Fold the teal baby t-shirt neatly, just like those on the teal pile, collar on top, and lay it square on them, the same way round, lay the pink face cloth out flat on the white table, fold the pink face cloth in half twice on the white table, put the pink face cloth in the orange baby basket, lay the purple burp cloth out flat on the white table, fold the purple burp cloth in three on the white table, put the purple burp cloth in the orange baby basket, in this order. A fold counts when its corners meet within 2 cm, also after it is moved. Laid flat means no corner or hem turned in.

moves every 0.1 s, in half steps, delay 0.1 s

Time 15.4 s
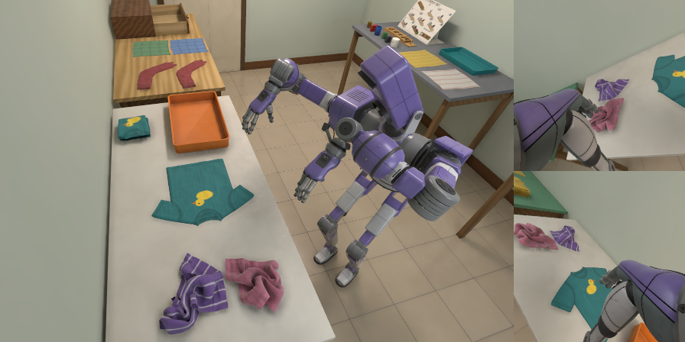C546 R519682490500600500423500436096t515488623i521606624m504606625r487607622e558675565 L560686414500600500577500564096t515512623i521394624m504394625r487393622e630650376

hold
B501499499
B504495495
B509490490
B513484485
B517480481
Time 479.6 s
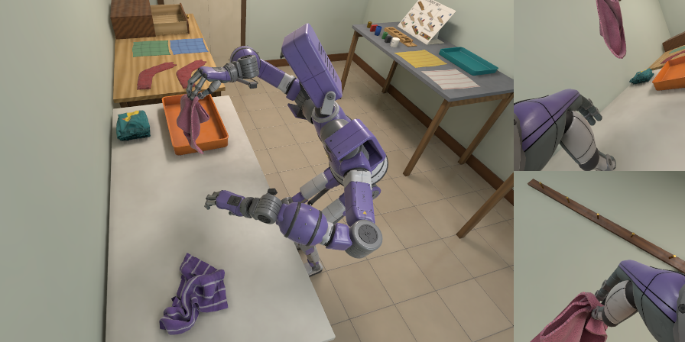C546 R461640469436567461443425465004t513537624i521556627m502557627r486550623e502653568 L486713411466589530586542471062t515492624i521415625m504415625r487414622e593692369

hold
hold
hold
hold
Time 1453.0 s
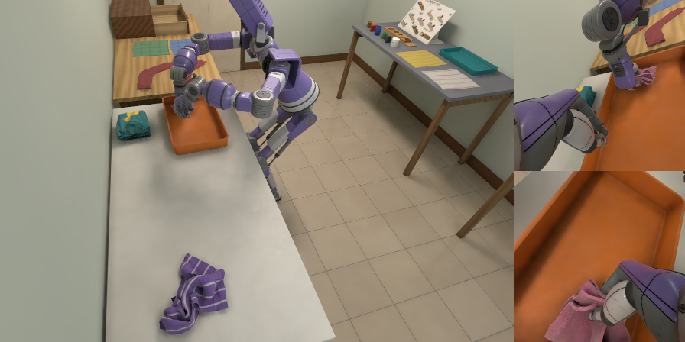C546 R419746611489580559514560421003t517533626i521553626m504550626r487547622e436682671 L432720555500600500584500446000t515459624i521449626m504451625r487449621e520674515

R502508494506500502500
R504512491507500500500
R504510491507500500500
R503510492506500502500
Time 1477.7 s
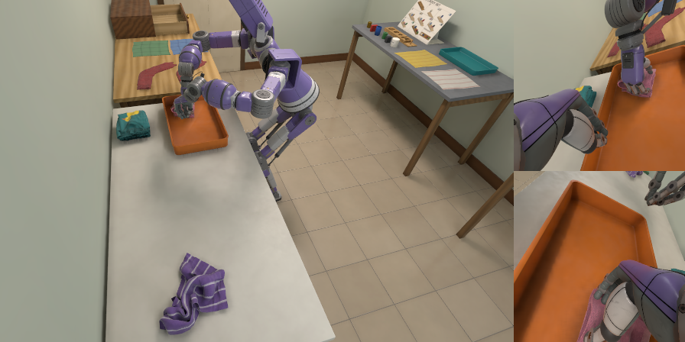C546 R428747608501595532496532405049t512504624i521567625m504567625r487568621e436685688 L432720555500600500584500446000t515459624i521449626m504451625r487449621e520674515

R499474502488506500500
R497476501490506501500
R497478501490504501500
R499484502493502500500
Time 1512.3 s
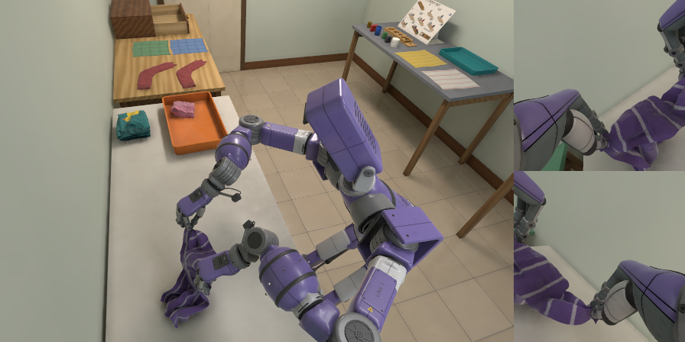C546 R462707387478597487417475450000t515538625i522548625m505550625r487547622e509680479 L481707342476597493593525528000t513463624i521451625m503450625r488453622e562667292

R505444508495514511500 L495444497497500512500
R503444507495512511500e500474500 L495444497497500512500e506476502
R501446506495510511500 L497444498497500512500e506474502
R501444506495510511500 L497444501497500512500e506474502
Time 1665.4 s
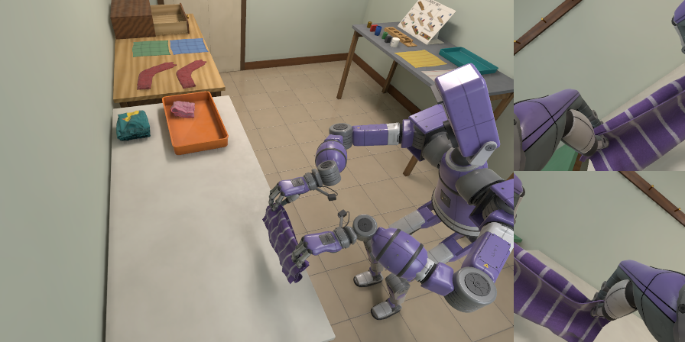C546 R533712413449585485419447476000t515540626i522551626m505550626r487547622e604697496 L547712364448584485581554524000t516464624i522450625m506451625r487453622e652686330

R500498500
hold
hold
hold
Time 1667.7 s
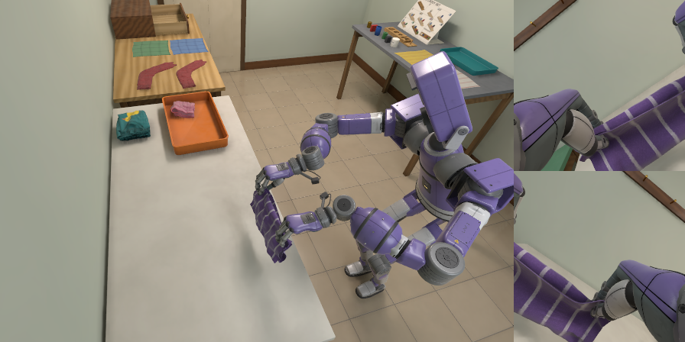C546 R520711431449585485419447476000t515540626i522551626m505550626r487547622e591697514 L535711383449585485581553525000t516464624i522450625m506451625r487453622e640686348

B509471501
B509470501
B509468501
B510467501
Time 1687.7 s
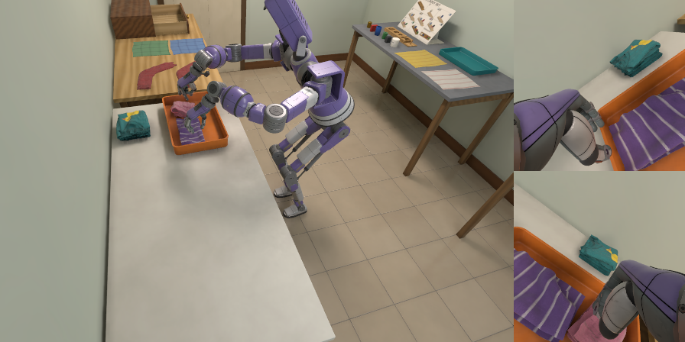C546 R425724598501600500405501468000t523546582i517548624m506543576r490540569e483693671 L446724537500600500595500532032t515477624i521430625m504430625r488429622e534684505

R484516480502502497500t498499499 L483522504502502501500t500489500i500512500m500512500r500512500
R478524471502504494500 L478532505502504501500t500499500i500502500m500501500r500505500
R474532464502504494500 L473542504500504500500t501488497i500507498m500503499r500503499
R473542461502504494500 L471548505500504500500t500498500i500502500m500502500
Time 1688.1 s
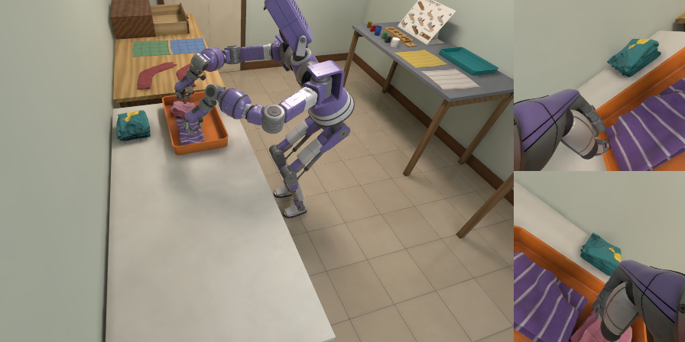C546 R422727594504600501405504470000t521544581i517548624m506544574r490540566e482693665 L443729537500600500595500530014t515468624i521440625m504439625r488441622e532686506

R476548463 L472550506r500501500
R480552465 L477552506t499502501i500499500m500501500e487518520
R484552470 L481548507t501489496i500507497m500504498e488514518
R488548475500502500500 L485540505t500500501i501500500m500501500
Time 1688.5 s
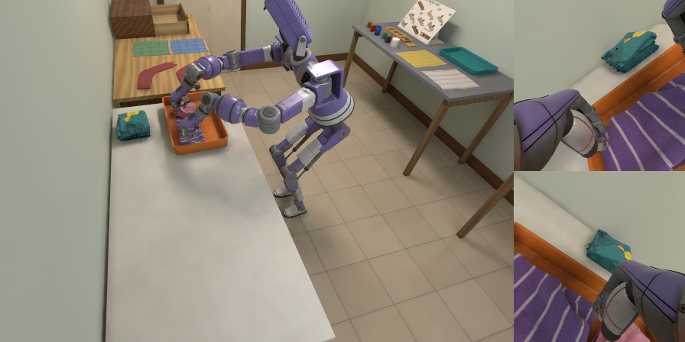C546 R417737586506600502404507471000t521544581i517548624m506544574r490540566e482695654 L437739539500600500596500529007t515464624i521443625m504442625r488442622e529690511

R493542481 L491534503t500497499i500501500m500501500
R497530486 L493524503t501493498i499504499m500502500
R498520492 L496516502t500503501i500498501m500499501
hold
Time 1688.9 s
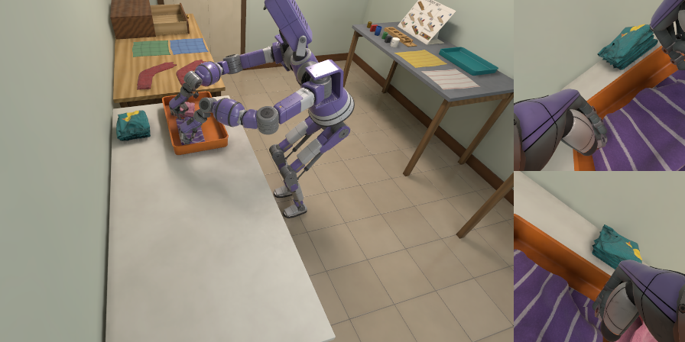C546 R416745583507600502404507472000t521544581i517548624m506544574r490540566e483698648 L435746539500600500596500529000t516457622i521446624m504445624r488442622e527693514

Lt499506502
Lm500499500
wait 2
R500506500 L500504500
R500512500 L500508500500502500500
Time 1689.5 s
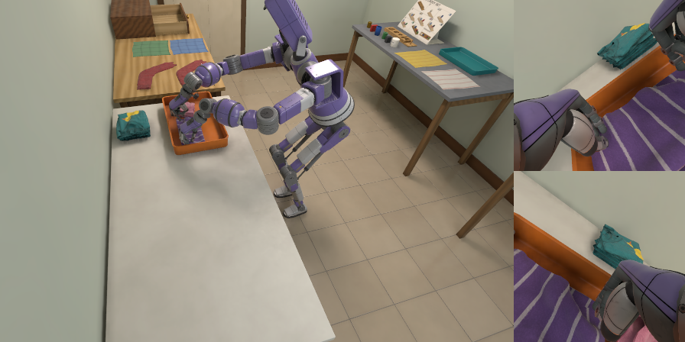C546 R416746582506600502404507472000t521544581i517548624m506544574r490540566e483699648 L435746539500600500596500529006t515464624i521443625m504442625r488442622e527694514

R500518500 L499514502
R500522500500498500500 L500518500
R499522497 L500520500
R499522497 L500522500
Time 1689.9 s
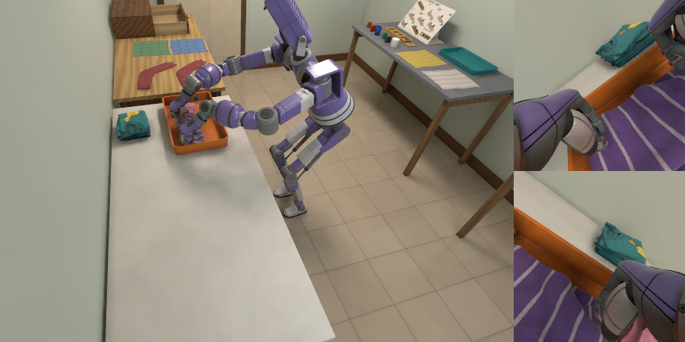C546 R416749582507600502404507472000t521544581i517548624m506544574r490540566e483700647 L435749539500600500596500528006t515464624i521443625m504442625r488442622e528695514

R499518497 L500518500
R500514500 L500512500
R500508500
hold
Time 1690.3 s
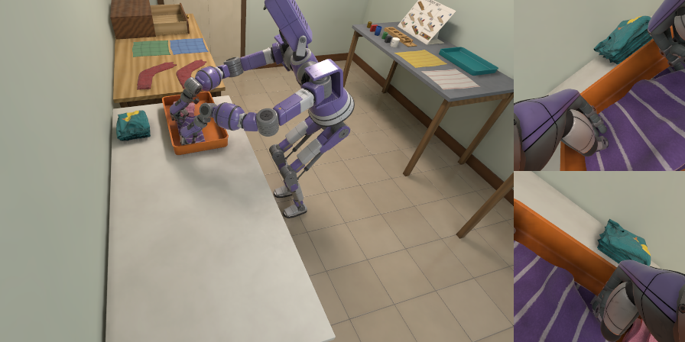C546 R416753582506600502404507471000t521544581i517548624m506544574r490540566e484702646 L435752539500600500596500528006t515464624i521443625m504442625r488442622e528697515

hold
hold
L500502500
L500504500
hold
L500504500i499500500
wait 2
L500504500
Ri500501500
hold
Ri500499500 Lt501500500i501500500
hold
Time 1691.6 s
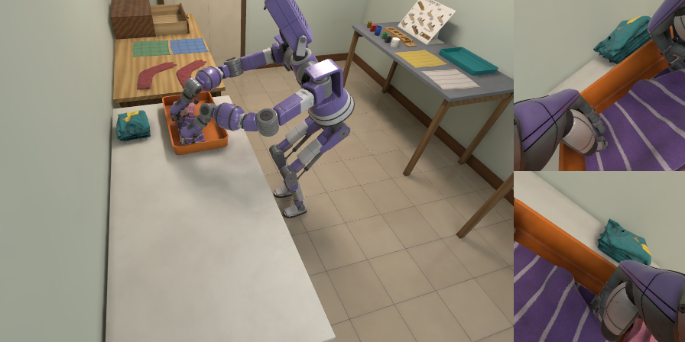C546 R416753582506600502404507471000t521544581i517548624m506544574r490540566e484702646 L435753539500600500596500528006t515464624i520443625m504443625r488442622e528697515

Ri500498499
Ri500498499 Li500499500
R499500502
R498498503i500499499 L500502500
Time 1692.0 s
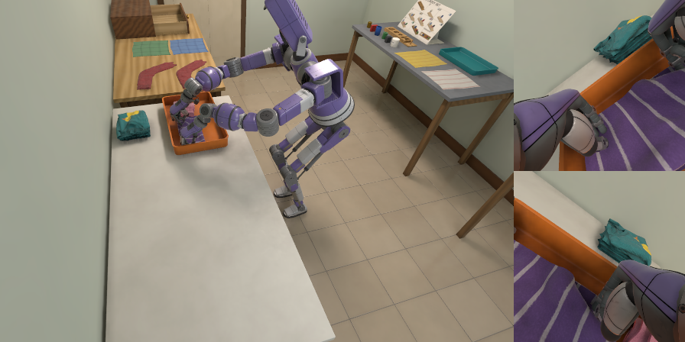C546 R416753582506600502404507471000t521544581i518546624m506544574r490540566e484702646 L435753539500600500596500528006t515464624i521443625m504443625r488442622e528697515

R497500505i500498499
R496502507i500500501
R493502510i499503502
R492500512
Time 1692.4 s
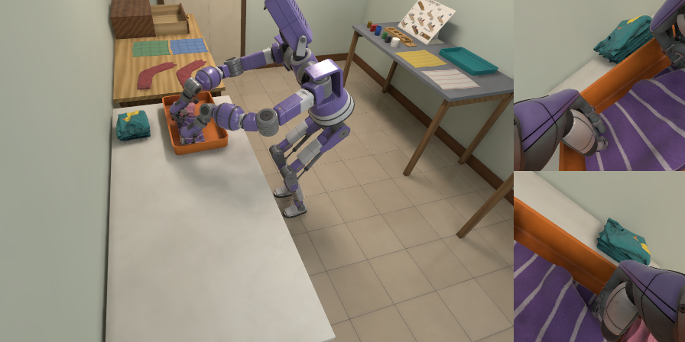C546 R415753583506600502404507471000t521544581i518545623m506544574r490540566e484702647 L435753539500600500596500528006t515464624i521443625m504443625r488442622e528697515

R494502513
R494502513i499503501 L500504500t501501501
R493504510
R493504510i499503501
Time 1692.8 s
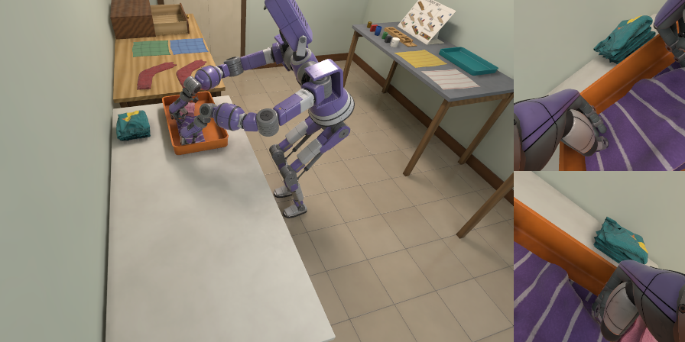C546 R414753585506600502404507471000t521544581i517546624m506544574r490540566e484702648 L435753539500600500596500528006t515464625i521443625m504443625r488442622e528697515

R495502508 Lt501501500m500499501
Ri499504501 Li500500501
R496504502 L500504500498500499500
Ri499504501
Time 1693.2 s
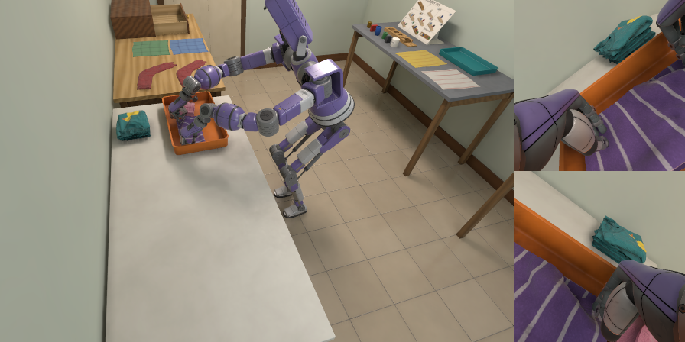C546 R413753587506600502404507471000t521544581i517547624m506544574r490540566e484702649 L435753539500600500596500528006t515464625i521443626m504443625r488442622e528697515

R499504502
Li500499500
Ri499505501 L500504500
R498502503 L500502500
R497500505i499503501 L500500500i500499500
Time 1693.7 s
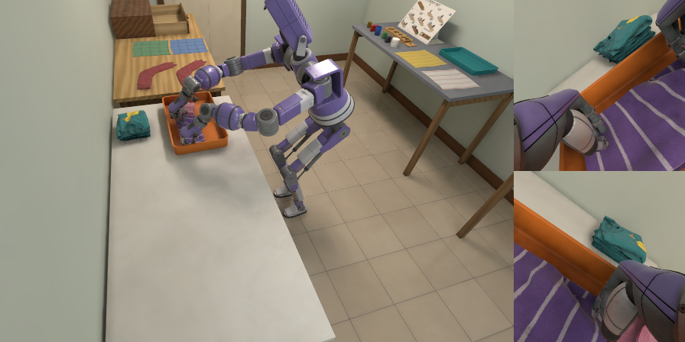C546 R413753587506600502404507471000t521544581i517547624m506544574r490540566e484702649 L435752539500600500596500528006t515464625i521443626m504442626r488442622e528697515

R494500506501502498500
R494502506i500501501 L498502499m499500500
R493502507i500498499 Lt499500500
R492502509i501497499 L500502500501500498500
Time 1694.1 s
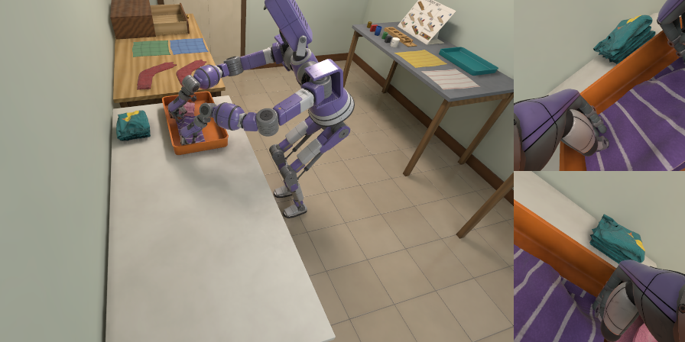C546 R412753588507600502404508472000t521544581i517547624m506544574r490540566e484701649 L435752539500600500596500528007t516464625i521443626m504443626r488442622e528697515

R491502511i501496499 Lm500499500
R493502507i501497499 L500504500
R493502507i500497499
R493502507i500498499 Li500500499m501500500
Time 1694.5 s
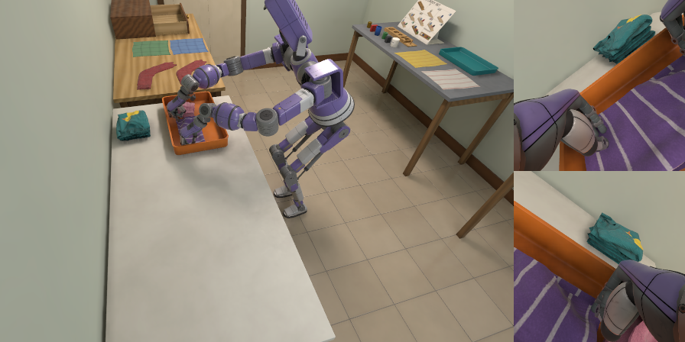C546 R410753590507600502404508472000t521544581i519542622m506544574r490540566e484701649 L435753539501600500596499528007t515464625i521442626m503442625r488442622e527697515

R497502505
R498502503i500501500
L500502500
Lt500499500
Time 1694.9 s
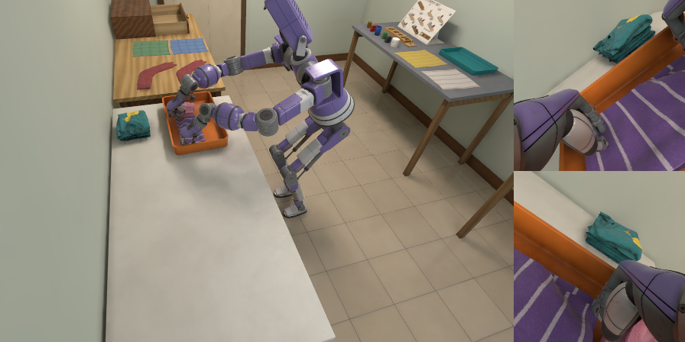C546 R410753591507600502404508472000t521544581i519540621m506544574r490540566e484701649 L435753539501600500596499528007t515464625i521442625m504442625r488442622e527697515

Li500500501
hold
hold
R500496500 L500496500t499500499
R500488500i499500500 L500488500
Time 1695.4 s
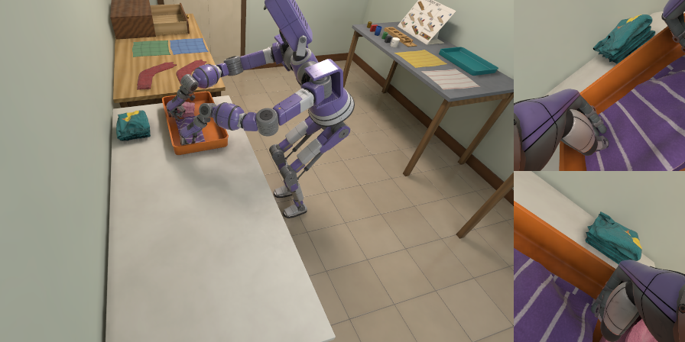C546 R410753591507600502404508472000t521544581i519541621m506544574r490540566e484701649 L435752539501600500596499528006t515464625i521443625m504442625r488442622e527697515

R499476502i500501500 L500478500501500503500
R500466500i499505502 L500468500
R500460500i499506503 L500464500t500500501
R502458501499498502500i499505503 L501462498
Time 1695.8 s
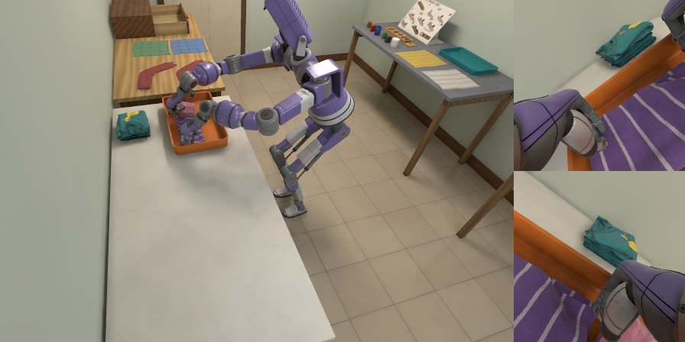C546 R410748591507600502404507472000t521544581i518544622m506544574r490540566e483700650 L435747539500600500596500528006t514464624i521442626m504442625r488442622e528695514

R504458505 L504460498
R509458508501498503500 L507460497500498500500t501500500
R512458510 L508462498
R516460513499500502500 L511462498
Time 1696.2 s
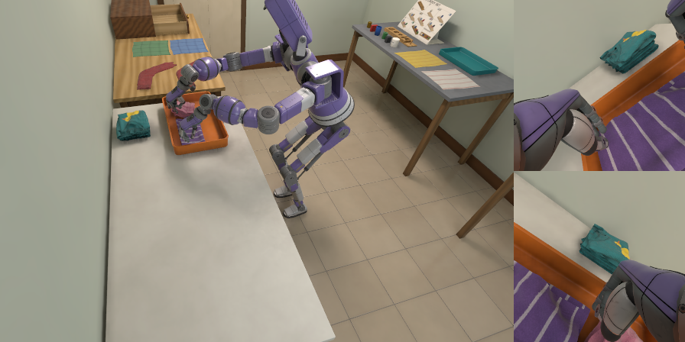C546 R411739592505600502405506471000t521544581i517547624m506544574r490540566e482697653 L436739539500600500596500529006t515464625i521442626m504442625r488442622e528692513

R521462516499498502500 L513462494500498500500
R523464520498498503500 L516462494e508476484
R526464522498498503500 L519464493500498500500
R528466523498498503500e502488542 L520464491
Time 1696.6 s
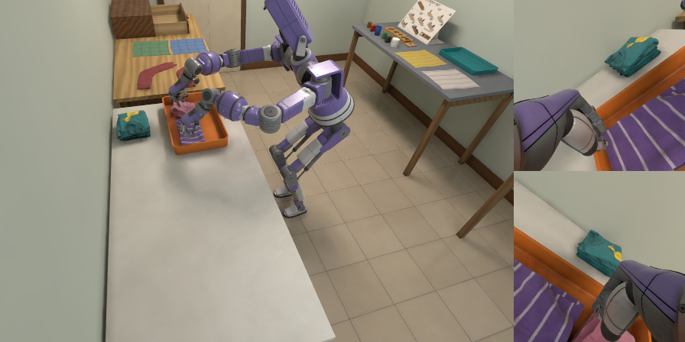C546 R415731595503600501405503470000t521544581i517547624m506544574r490540566e482696660 L439731538499600500595501530006t515464625i521442626m504442625r488442622e530688510

R528468523501498503500 L520468491
R525474521501498503500 L516470494500498500500
R520480518 L515478495
R515488514 L511486498
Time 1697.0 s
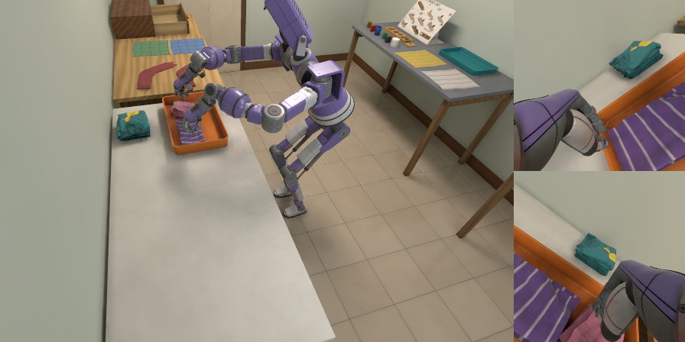C546 R421725600500600501405500469000t521544581i517547624m506544574r490540566e483694669 L443725536499600500595501531006t515464625i521442626m504442625r488442622e532685507

R507494507500500500500
L501498498
hold
hold
hold
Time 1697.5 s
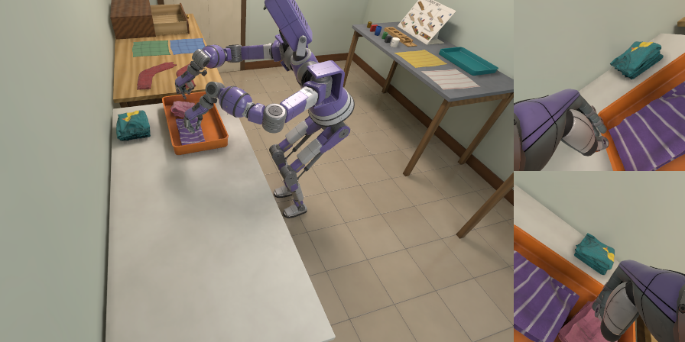C546 R422724601500600501405500469000t521544581i517547624m506544574r490540566e484694671 L444724536499600500595501531006t515464625i521442626m504442625r488442622e533684505

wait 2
R496506495 L496508502
R492514487499502497500 L491516503
R486524481502502494500 L485528505499502497500
R482532476502502494500 L480536506
R479540470502502494500 L478544507500502500500
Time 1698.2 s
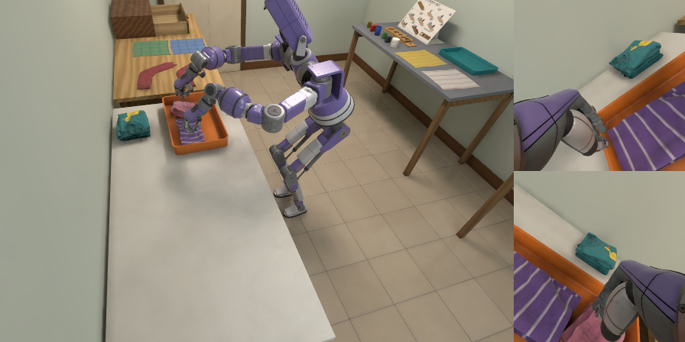C546 R420727599502600501405502469000t521544581i517547624m506544574r490540566e483694668 L442727536500600500595500531006t515464625i521442626m504442625r488442622e532686507

R480548468502504494500 L478548507500502500500
R481550466 L480554509
R485554469 L481556507500502500500
R486556470500500500500 L486556507e492520516
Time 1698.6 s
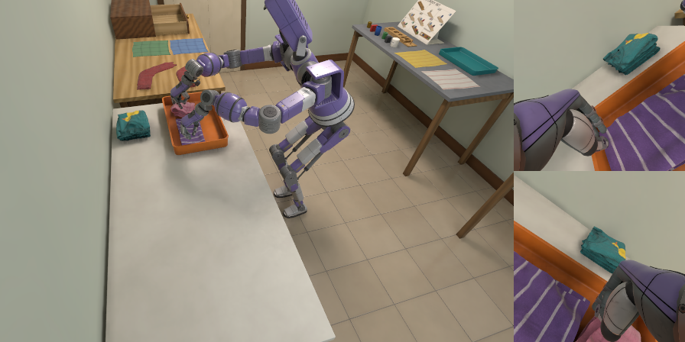C546 R416736593507600502404507471000t521544581i517547624m506544574r490540566e482697658 L438736538501600500596499529006t515464625i521442626m504442625r488442622e529690511

R491556473 L488554504
R495552482 L493550503
R498546492 L497546501
R500536500 L500532500
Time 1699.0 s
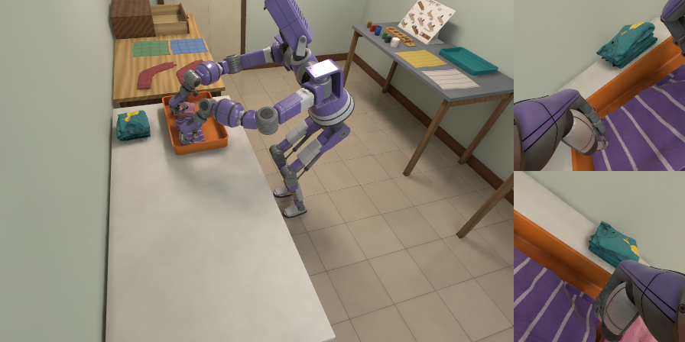C546 R414747587507600502404507471000t521544581i517547624m506544574r490540566e483700651 L435748539501600500596499529006t515464625i521442626m504442625r488442622e527695515

R500526500 L500522500
R499514502 L500510500
hold
hold
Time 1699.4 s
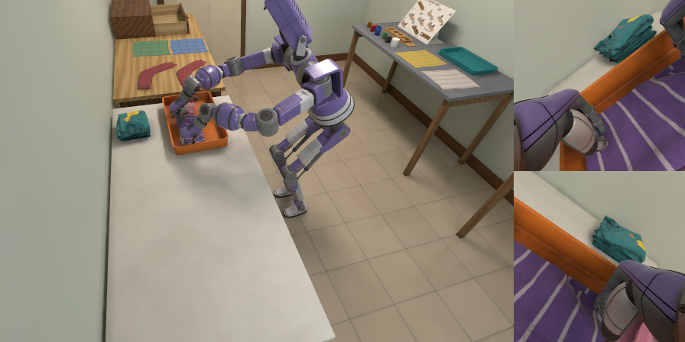C546 R414753587507600502404507471000t521544581i517547624m506544574r490540566e484703650 L435752539500600500596500529006t515464625i521443626m504443625r488442622e528697515

Ri500501500
Lm499500500
R500502500
hold
R500502500
R503502499
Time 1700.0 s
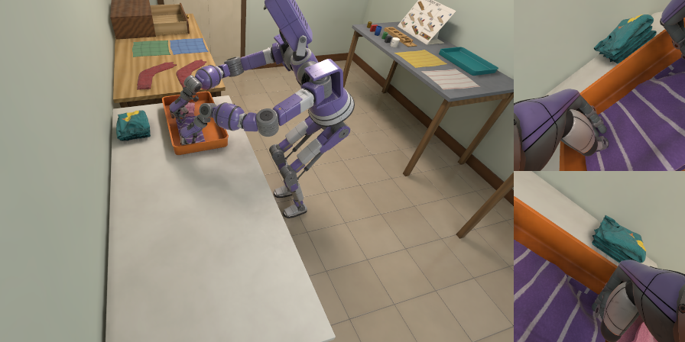C546 R414753587507600502404507471000t521544580i518546624m506544574r490540566e484703650 L435752539500600500596500529006t515464625i521443626m503443625r488442622e528697515

L500504500
R500502500 Lm501500500
Ri499503501
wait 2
R499502502i499504501 Lt500500499
R496500502 L502502501
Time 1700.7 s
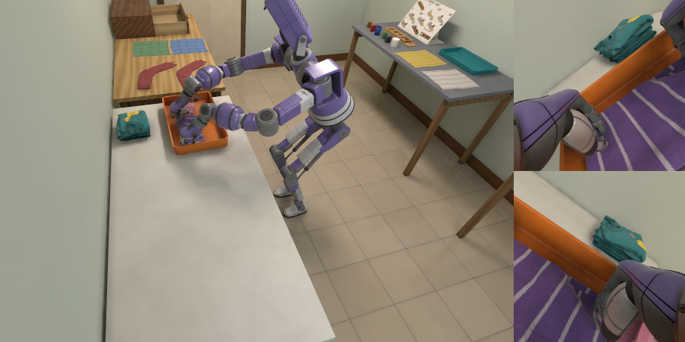C546 R415753587507600502404507471000t521544580i517546624m506544574r490540566e484703650 L435753539500600500596500529006t515464624i521443626m504443625r488442622e528697515

R495500504i499504501 Li500500499
R493502503 L500502500
R492502505i499505502 Lt500501500i500501499r500502500
R491502506 Lt500497499i500503499m500501499r500506500
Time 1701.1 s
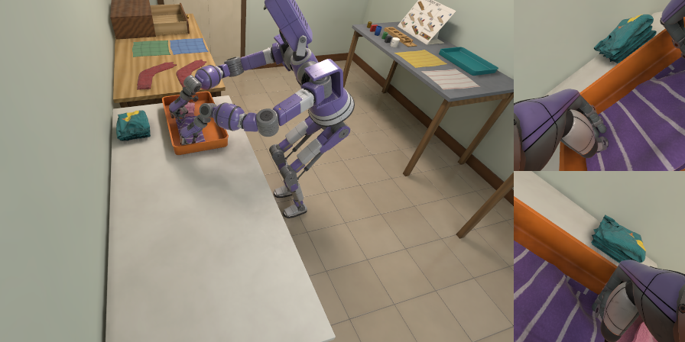C546 R414753588507600502404507471000t521544580i518546624m506544574r490540566e484703650 L435753539500600500596500529006t515464624i521442625m504443625r488442622e528697515

R488504507i499506502 L500502500t501492498i500506499m500503499
R488504507500502500500 L500504500t501487496i499508498m500504499
R490504505i499507502 L500504500499502502500m500503499
R490506505i498507502 L500504500t499506502i500496501m500497501r500495500
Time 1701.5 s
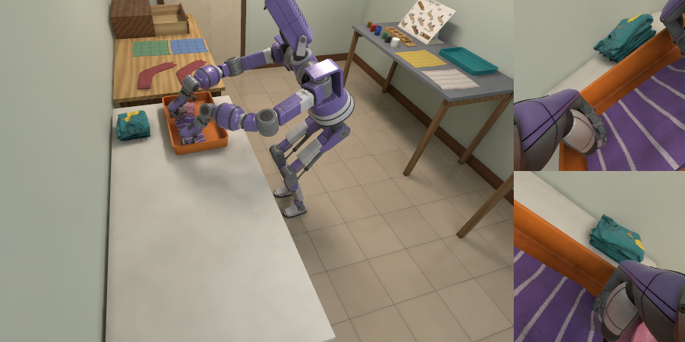C546 R412753589507600501404507472000t521544581i518546624m506544574r490540566e484703649 L435753539500600500596500529000t516457622i521447624m504446624r488448622e528697515

R491506506i498508502 Li501495502r500494500
R491504506i498508502 L498506499i501494502
Lm499497501
Ri498508502 Lt500503502i500494502
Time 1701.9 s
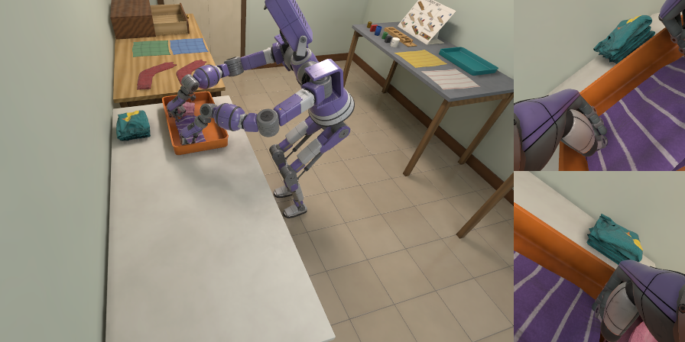C546 R410753589507600501404507472000t521544580i517546624m506544574r490540566e484702649 L435753539499600500596501528002t515461623i521446624m504444624r488442622e528698515

Ri498509502 Lt500504502i500493502m499497502
Li500493502
Lt500505501i501493502
R497506501i498510503 Lm500498501
R497502501 L500502500t500506501
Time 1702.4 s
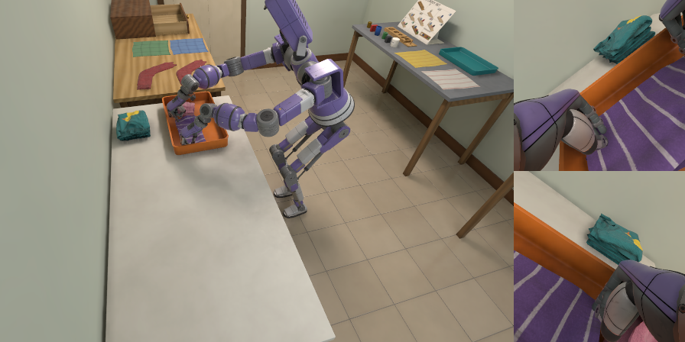C546 R410753589507600501404507472000t521544580i517547624m506544574r490540566e484702649 L435753539499600500596501528004t515462624i521443625m504443625r488442622e528698515

R497492501 L500494500i500494501
R497482501503500499500 L498484499501500498500
R500472500 L498474499t501500500
R501464498i501496499 L500468500t500498499i500503499m500501499
